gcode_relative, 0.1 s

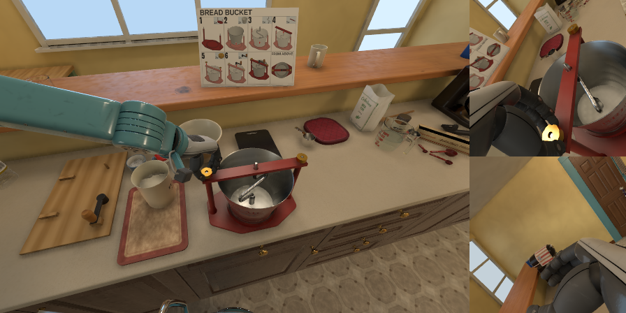R 506 -446 530, 99 0 -14, 0 -100 0, 40, tips 15 19 124, 21 74 125, 4 74 125. L 414 104 216, 0 1 -100, -85 53 1, 19, tips 16 -30 124, 24 -63 124, 6 -66 125. Base. Head 5 46. Camera 113 7 591, 70 6 -72, 8 -100 0

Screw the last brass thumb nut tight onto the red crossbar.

T2 G91 G1 X0.0 Y0.0 Z0.0 A-0.2 B0.0 C-7.4 S4.4
